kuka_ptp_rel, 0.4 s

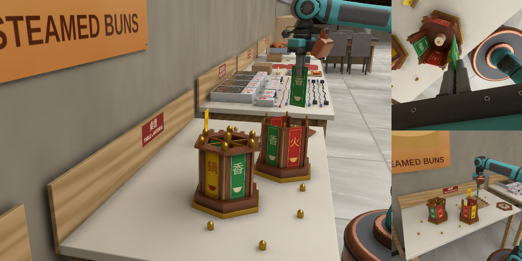R joints -17 -9 91 0 98 -136, 527 145 367, 0 0 -100, -45 -89 0, 2. Camera 417 1602 580, 32 -90 -29, -94 -33 0

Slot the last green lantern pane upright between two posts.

PTP_REL {A1 0.00, A2 -0.16, A3 0.70, A4 0.00, A5 -0.55, A6 0.00}
GRIP(0.0)
